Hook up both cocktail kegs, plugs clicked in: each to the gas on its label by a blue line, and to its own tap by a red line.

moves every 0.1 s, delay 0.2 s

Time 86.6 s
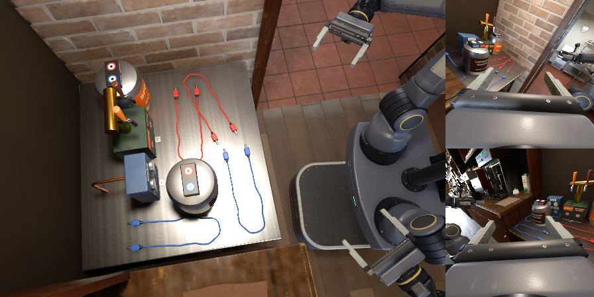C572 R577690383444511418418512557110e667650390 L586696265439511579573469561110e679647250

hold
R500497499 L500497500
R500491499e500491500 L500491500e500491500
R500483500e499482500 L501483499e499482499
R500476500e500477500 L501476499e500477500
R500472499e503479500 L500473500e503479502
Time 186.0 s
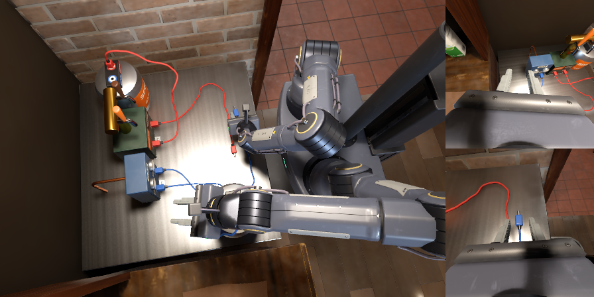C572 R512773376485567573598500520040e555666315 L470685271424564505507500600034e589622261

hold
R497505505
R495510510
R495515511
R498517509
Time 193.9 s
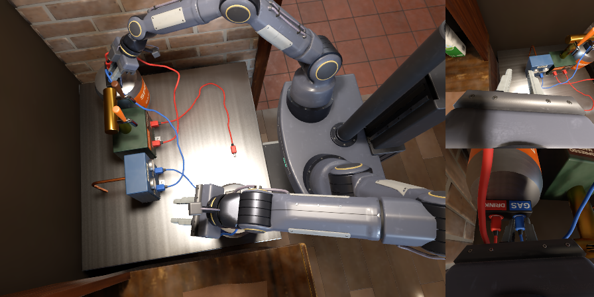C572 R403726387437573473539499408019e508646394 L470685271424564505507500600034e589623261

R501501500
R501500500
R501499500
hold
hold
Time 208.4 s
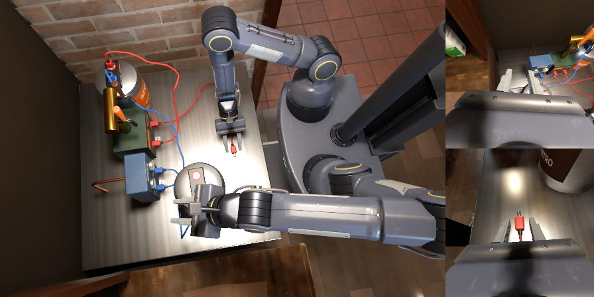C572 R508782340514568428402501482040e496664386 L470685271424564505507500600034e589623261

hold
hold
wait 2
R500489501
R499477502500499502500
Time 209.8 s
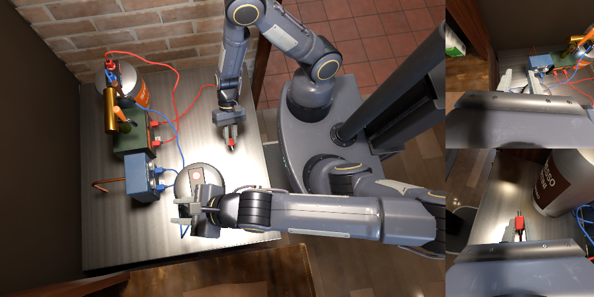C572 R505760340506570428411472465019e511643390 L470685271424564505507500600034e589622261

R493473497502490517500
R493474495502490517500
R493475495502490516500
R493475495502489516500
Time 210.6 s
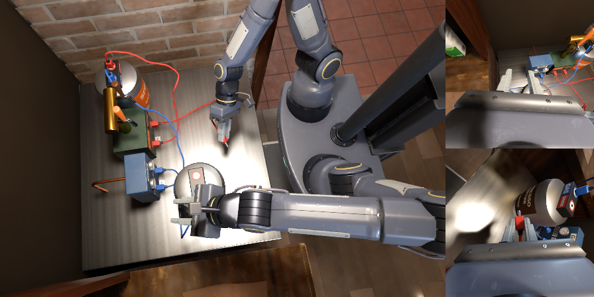C572 R498738336493573432448440440019e532627395 L470685271424564505507500600034e589622261

R493478493505489516500
R492478492505489516500
R492479492505490516500
R493480492506490516500
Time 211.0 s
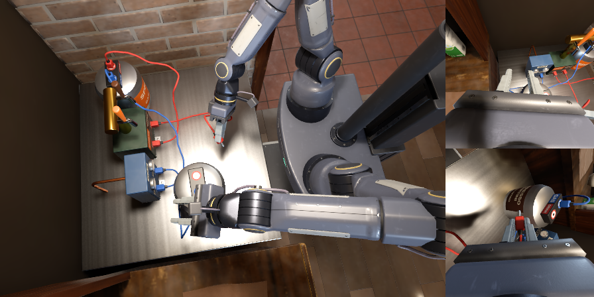C572 R494729333486575436473435430019e541623397 L470685271424564505507500600034e589622261

R493480491506489516500
R493481490506490515500
R492481489507490515500
R493481489507490515500
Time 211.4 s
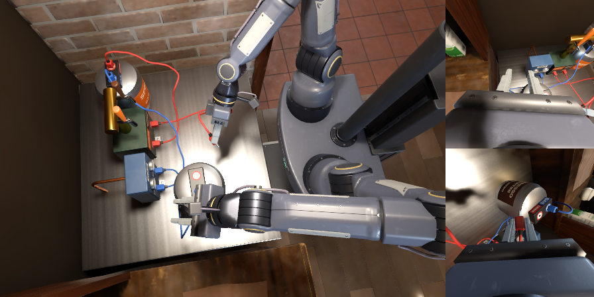C572 R491721329478576439499437422019e548621398 L470685271424564505507500600034e589622261

R493482488507489515500
R494483488508490515500
R494484486509490515500
R494485485508490515500
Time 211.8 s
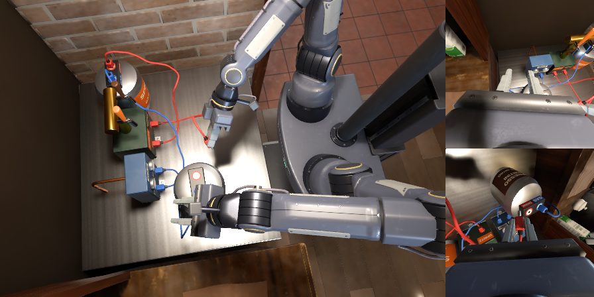C572 R487713324471577443523448418019e552620396 L470685271424564505507500600034e589622261

R494487484509489514500
R494489483509490514500e508499479
R494493481509490514500e508500475
R495497481509490514500e505501474
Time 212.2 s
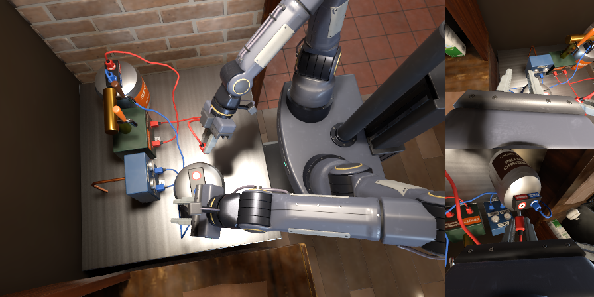C572 R485708318463577448545466418019e556619391 L470685271424564505507500600034e589622261

R494503481510490514500
R494509481510490513500
R492516482508492511500
R491520484506494508500
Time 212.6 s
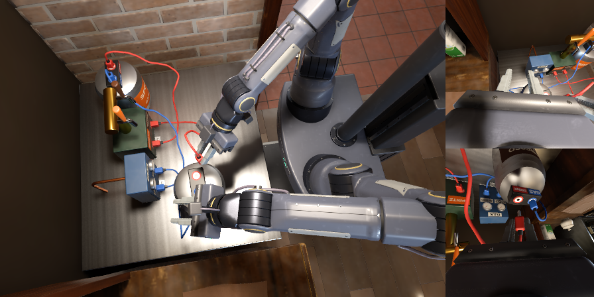C572 R482708309455576452561488422019e558619380 L470685271424564505507500600034e589622261

R494520490503497504500
R497517496501499502500
R500510500
R501503501500500500500
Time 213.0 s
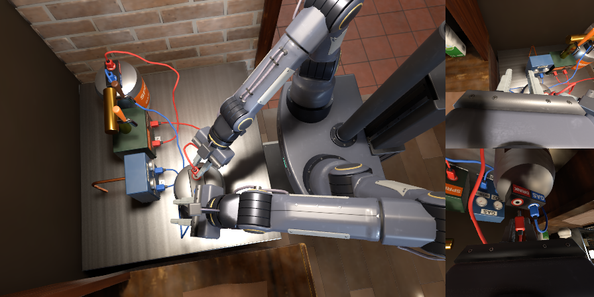C572 R478716303451575455568499426019e554622369 L470685271424564505507500600034e589622261

hold
R501499501
hold
hold
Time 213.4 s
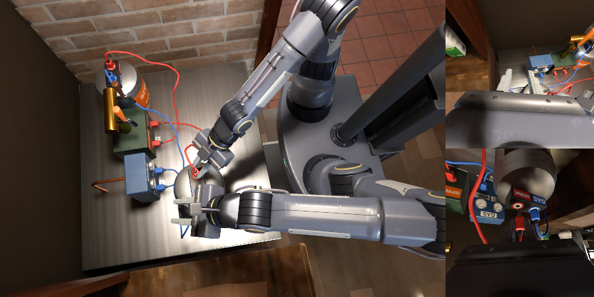C572 R478718303451575455568500426019e552623368 L470685271424564505507500600034e589622261

R500503502500500501500
R499506502500500503500
R499506502
hold
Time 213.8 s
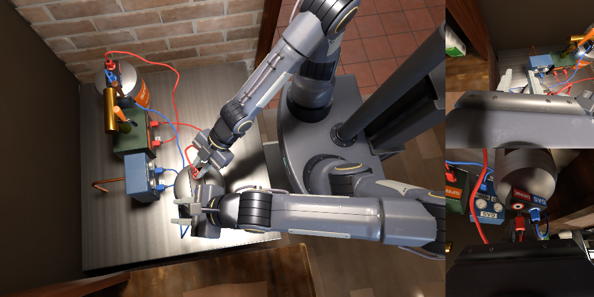C572 R478719303450574455568501426019e551623367 L470685271424564505507500600034e589622261

R501499501
hold
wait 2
R501501500
R501504500
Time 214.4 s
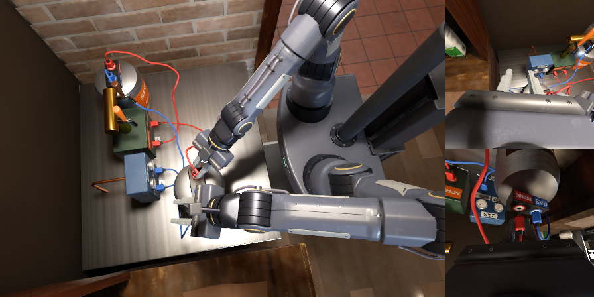C572 R478720303449573455568501426019e551623367 L470685271424564505507500600034e589622261

R501507500
R501508501
hold
R501502501
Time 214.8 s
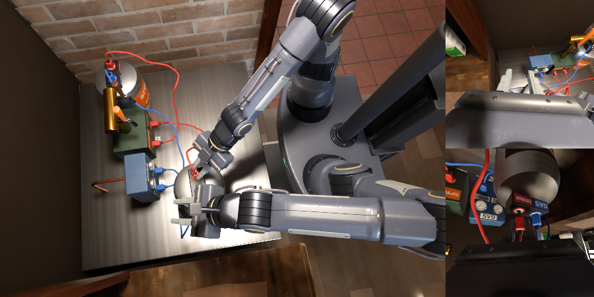C572 R478722303449573455567501426019e550624366 L470685271424564505507500600034e589622261

hold
hold
R501505501
R501509501
R501512501
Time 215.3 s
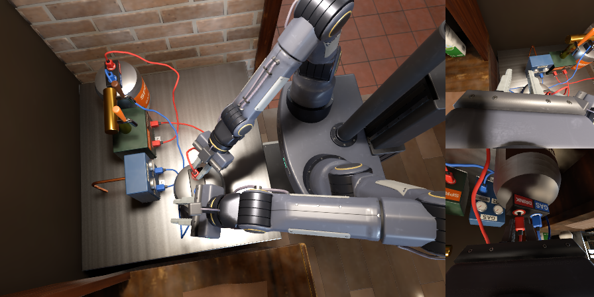C572 R478723303449573455567501426019e549624366 L470685271424564505507500600034e589622261

R501511500
R501510500500500499500
hold
hold
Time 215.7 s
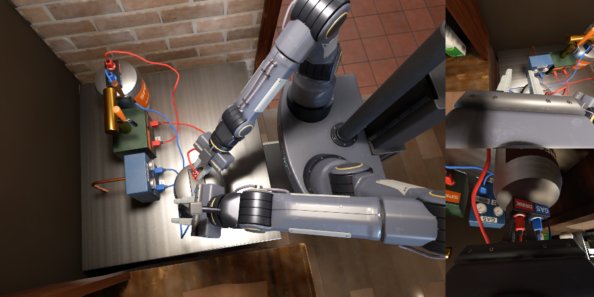C572 R478726303448572454567501426019e547625365 L470685271423564505507500600034e589622261

hold
R501502500
R501499500
R501498500
hold
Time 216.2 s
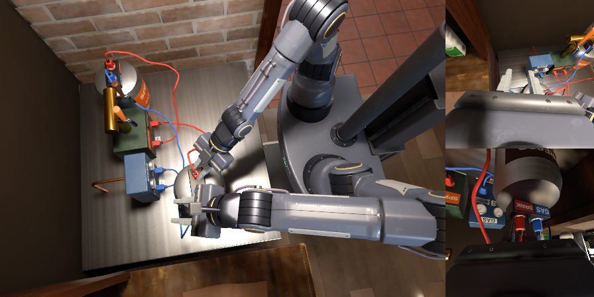C572 R478726303449572454567501426019e546625365 L470685271424564505507500600034e589622261

hold
R501499500500500500515
R501500501499500500500
hold
hold
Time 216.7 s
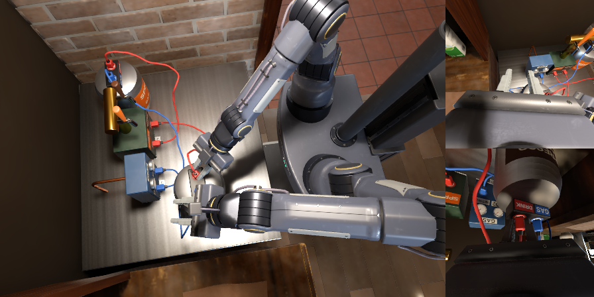C572 R478726303449573454567501426019e547625365 L470685271424564505507500600034e589622261

hold
hold
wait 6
R507492506
R514484511
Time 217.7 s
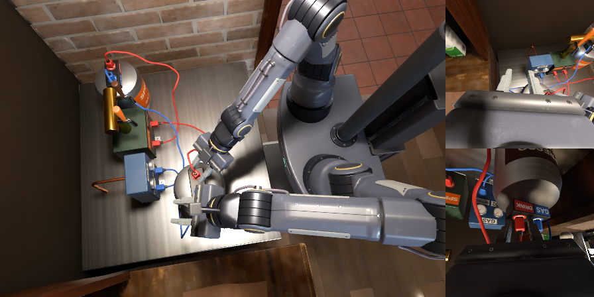C572 R478726303449573454567500426034e546625366 L470685271424564505507500600034e589622261

R525476514
R534472515
R537475511
R535482507
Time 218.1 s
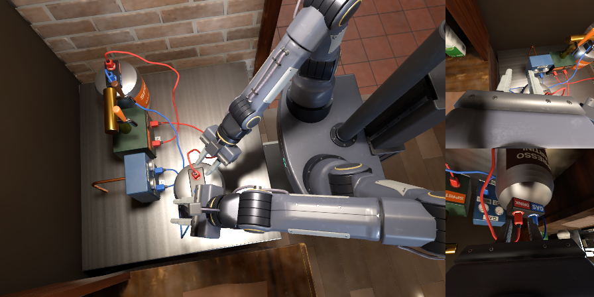C572 R485719307449573454567500426034e554621371 L470685271424564505507500600034e589622261

R528489503
R521493502
R512496501
R505499501
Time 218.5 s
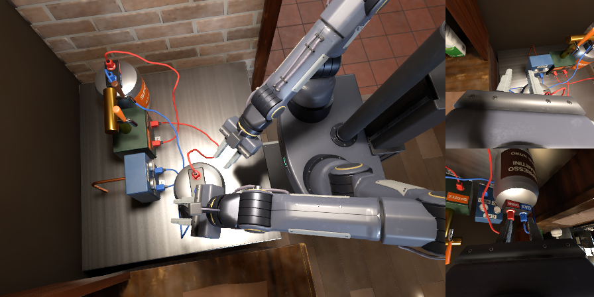C572 R498712310449573454567500426034e571618376 L470685271424564505507500600034e589622261

hold
hold
hold
hold
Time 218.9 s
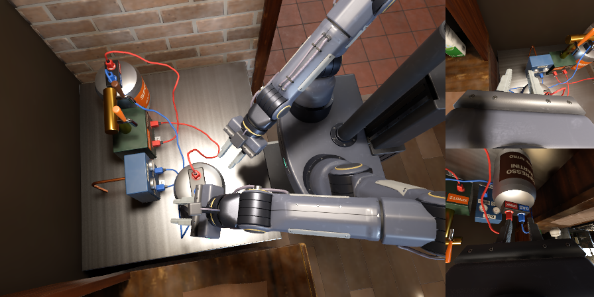C572 R500712310449573454567500426034e575618376 L470685271424564505507500600034e589622261

hold
hold
hold
hold
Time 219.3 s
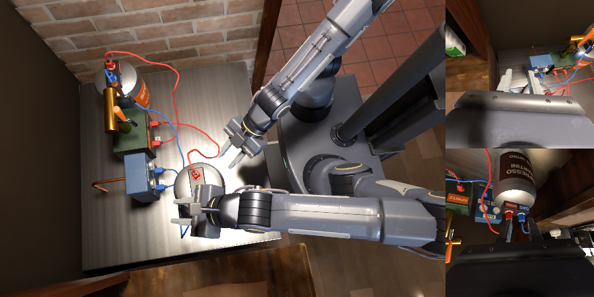C572 R500712310449573454567500426034e575618376 L470685271424564505507500600034e589622261

hold
hold
hold
hold
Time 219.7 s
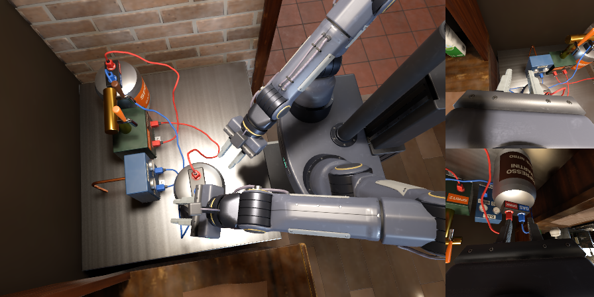C572 R500712310449573454567500426034e575618376 L470685271424564505507500600034e589622261

done
